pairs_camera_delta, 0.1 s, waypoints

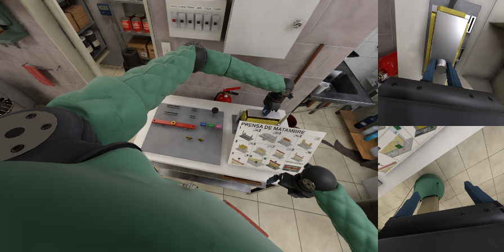R 434 290 632, 1 54 84, 88 40 -26, 110. L 491 -90 876, 1 54 84, -15 84 -53, 27. Base. Head 29 57. Camera 854, -1 -53 -84

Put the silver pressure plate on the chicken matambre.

R: position x=+0 y=+0 z=+0 rotation rx=+0.0 ry=+0.1 rz=+0.0 | L: position x=+0 y=+6 z=+8 grip=-10 | base forward=+0 left=+0 turn_left=+0.0 | head pan=-0.2 tilt=-0.1
